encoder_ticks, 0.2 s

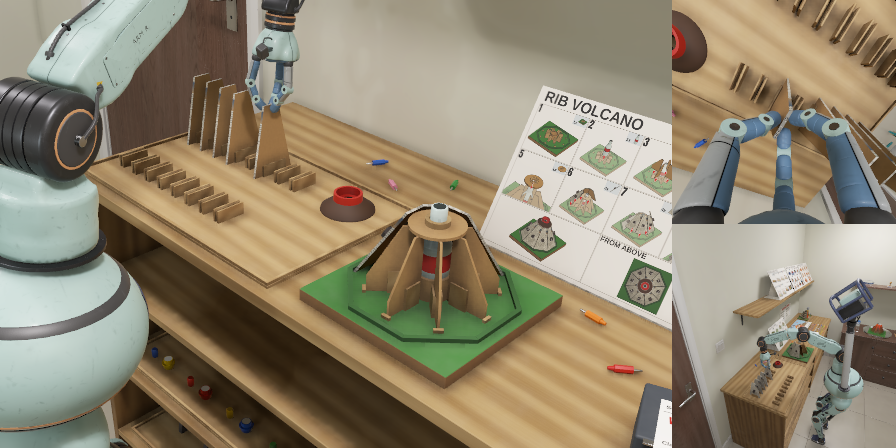R joints -21 52 52 0 80 -69, 562 229 956, -20 -3 -98, -1 100 -3, 12, tips 0 -13 147, 13 7 147, -13 7 147. Torso joints 287. Base. Camera -461 -985 1567, 62 62 -49, 71 -70 3
1811,2645,2642,2046,2958,1257,12,0,-13,147,13,7,147,-13,7,147,287,0,0,2048

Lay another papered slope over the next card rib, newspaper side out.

1811,2648,2644,2046,2951,1257,3,0,-9,147,8,4,146,-9,6,147,287,0,0,2048
